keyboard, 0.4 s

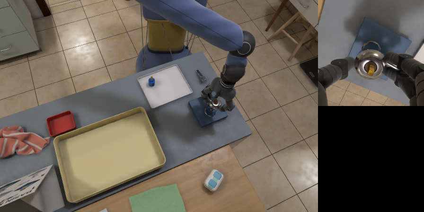R 295 939 461, 1 100 -1, -72 1 70, 53, tips 0 -40 177, 15 35 178, -15 36 178. Camera 1872, 3 90 42, 100 -4 0

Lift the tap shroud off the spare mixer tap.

> s1 x19 thumb 0 28 -11 index 0 -22 -6 middle 0 -22 -6
